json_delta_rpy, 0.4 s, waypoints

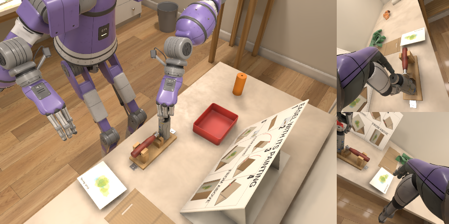R 317 -365 208, 0 0 -100, 100 0 0, 96, tips 15 -12 123, 21 106 124, 4 106 125, -13 107 122. L 472 -86 145, 1 1 -100, -48 88 1, 20, tips 15 -23 124, 15 -72 126, 6 -44 74, -10 -40 66. Base. Camera 887 -520 803, -46 50 -74, 72 69 2

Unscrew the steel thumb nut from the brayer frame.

{"right": {"position": {"x": 0.0, "y": -0.2, "z": 0.3}}, "left": {"position": {"x": 2.5, "y": -0.9, "z": 0.6}, "rotation": {"roll": -0.4, "pitch": 0.3, "yaw": -28.6}, "grip": 0.09, "thumb": {"thumb_x": 0.1, "thumb_y": -7.1, "thumb_z": 0.0}, "index": {"index_x": 0.0, "index_y": 9.5, "index_z": 0.0}, "middle": {"middle_x": 0.0, "middle_y": -0.1, "middle_z": 0.2}, "ring": {"ring_x": 0.0, "ring_y": 0.2, "ring_z": 0.1}}}
